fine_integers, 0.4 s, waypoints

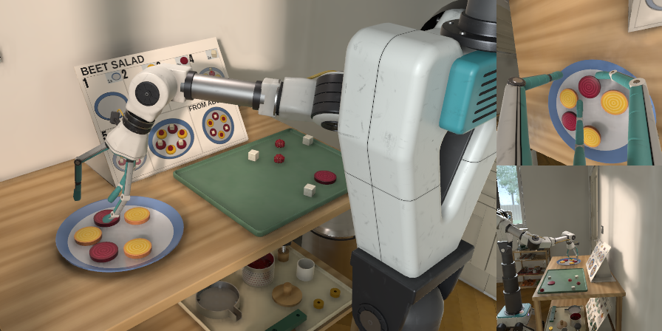R 669 109 49, 26 37 -89, -52 -72 -45, 75, tips 0 -45 199, 38 22 200, -37 23 199. Base. Camera -251 497 686, 65 -58 -49, -65 -76 2
66903,10853,4861,-25577,8270,-1964,7511,0,-4455,19923,3767,2248,19953,-3695,2285,19946,0,0,0

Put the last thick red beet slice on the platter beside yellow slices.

62013,-2479,8877,-24269,12252,-2720,7767,0,-4505,19925,3930,2288,19916,-3846,2277,19920,2,4,1
